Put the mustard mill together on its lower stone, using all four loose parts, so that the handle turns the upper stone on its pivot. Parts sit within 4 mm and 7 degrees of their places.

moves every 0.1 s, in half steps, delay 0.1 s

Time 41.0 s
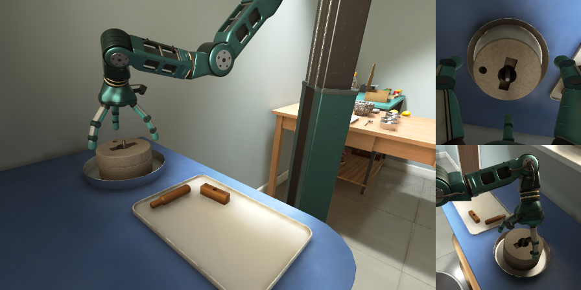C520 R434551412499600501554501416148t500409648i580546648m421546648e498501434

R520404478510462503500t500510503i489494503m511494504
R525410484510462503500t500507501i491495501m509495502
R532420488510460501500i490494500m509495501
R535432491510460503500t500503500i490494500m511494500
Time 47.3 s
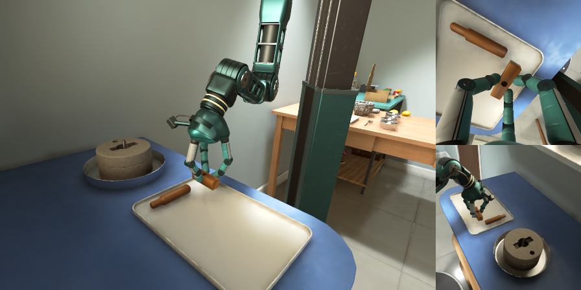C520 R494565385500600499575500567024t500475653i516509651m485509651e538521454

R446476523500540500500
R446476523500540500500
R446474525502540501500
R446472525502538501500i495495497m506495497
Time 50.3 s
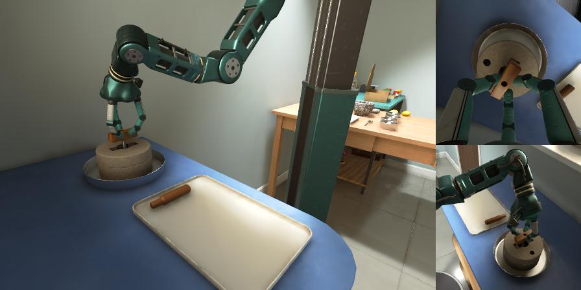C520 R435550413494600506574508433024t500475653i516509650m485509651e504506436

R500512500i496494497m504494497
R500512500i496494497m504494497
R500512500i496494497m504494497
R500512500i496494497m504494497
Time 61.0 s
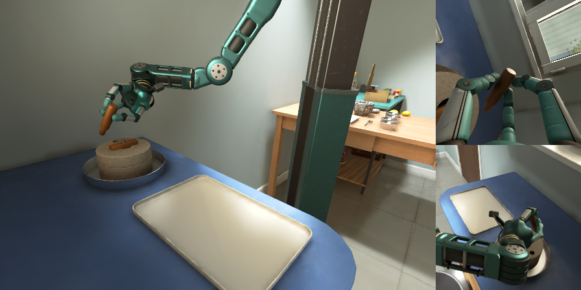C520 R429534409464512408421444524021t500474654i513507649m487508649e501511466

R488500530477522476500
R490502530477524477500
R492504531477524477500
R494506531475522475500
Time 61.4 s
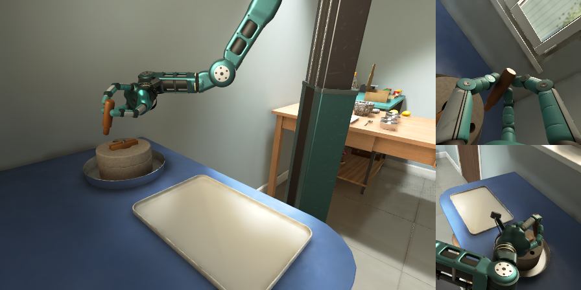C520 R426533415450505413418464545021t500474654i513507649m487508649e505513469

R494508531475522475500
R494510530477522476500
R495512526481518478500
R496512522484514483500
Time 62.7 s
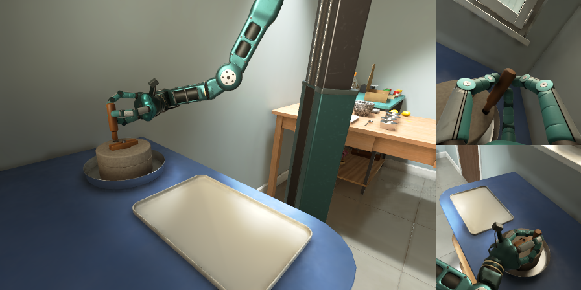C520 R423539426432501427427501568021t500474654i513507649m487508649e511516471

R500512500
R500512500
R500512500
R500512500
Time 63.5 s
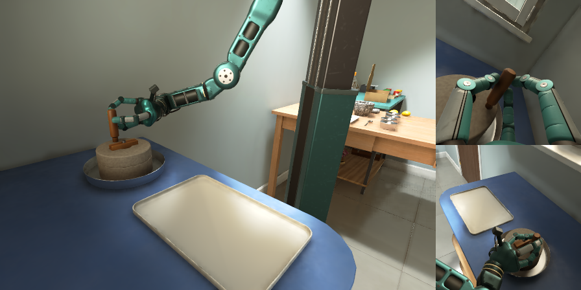C520 R423544426432502427427501568021t500474654i513507649m487508649e509515472

R500512500
R500512500
R500512500
hold
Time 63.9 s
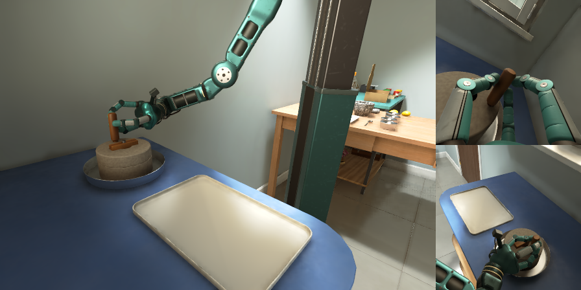C520 R423547426432502427427500568021t500474654i513507649m487508649e507514472

hold
R500502500502500499500m508495495
R501502498t500515494i494496497m506497497
R501500498t500505497i504502501m496502501
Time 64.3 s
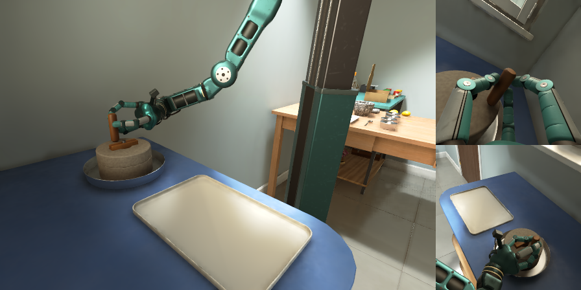C520 R423547426432502427427500568021t500474654i513507649m487507649e506513472

Rt500495499i514508503m486508503
R501498498t500493499i516510503m484509503
R501496498t500492499i516509502m484509502
Rt500495500i508505501m492505501
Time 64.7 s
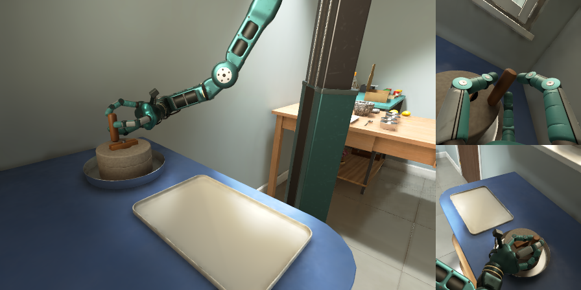C520 R423547425432503427427500568044t500468653i525515652m475515652e507514472

R502498501t500499500i503501500m497502500
hold
Rm501499500
hold
R502498501
R508496508
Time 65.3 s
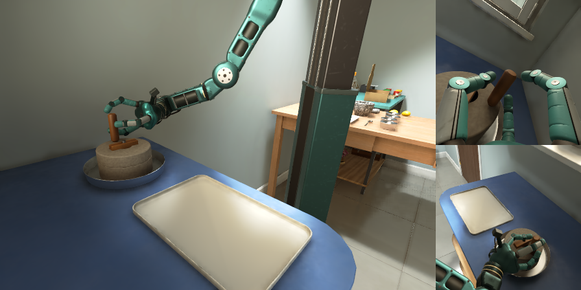C520 R424547425432503427427500568053t500466652i530518652m470517652e508514472

R520494520t500497500i502501500m497502500
R529484530t500491500i507504500m492505500
R538474539
R540460544
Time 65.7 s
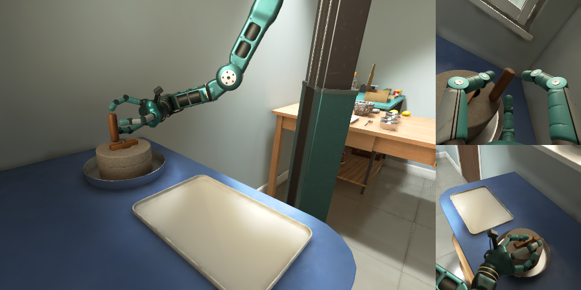C520 R427545429432503427427500568058t500462653i532519652m468519652e513516472

R541454542
R533460533
R523472523
R512484511
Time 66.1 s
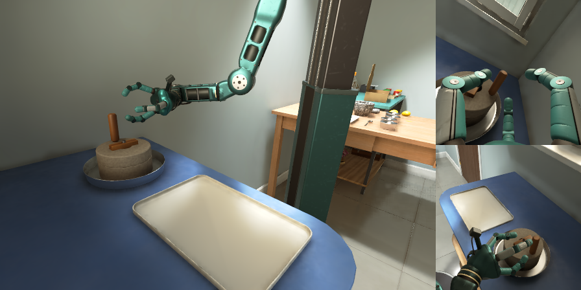C520 R435537437432503427427500568070t500457652i537521652m462522652e523520473

hold
hold
hold
hold
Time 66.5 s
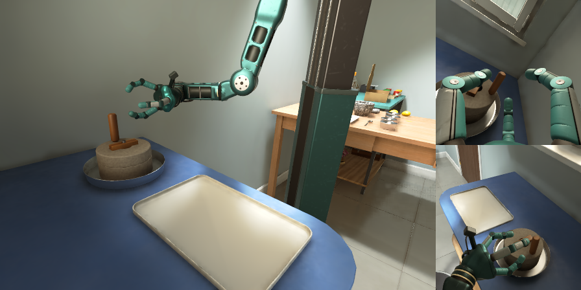C520 R437535439432503427427500568070t500457652i537521652m462522652e525520473

hold
hold
hold
hold
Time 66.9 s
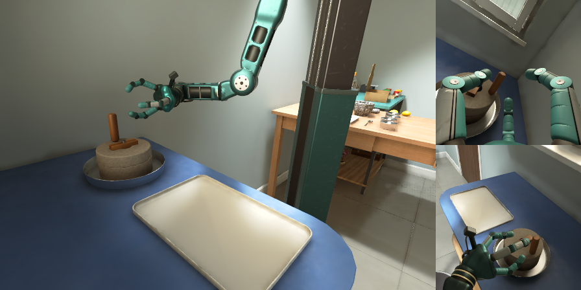C520 R436535439432503427427500568070t500457652i537521652m462522652e524520473

hold
hold
hold
hold
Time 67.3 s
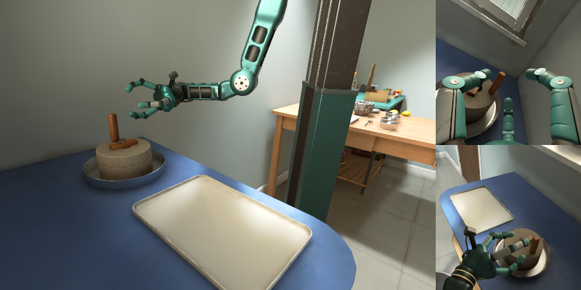C520 R436535439432503427427500568070t500457652i537521652m462522652e524520473

done
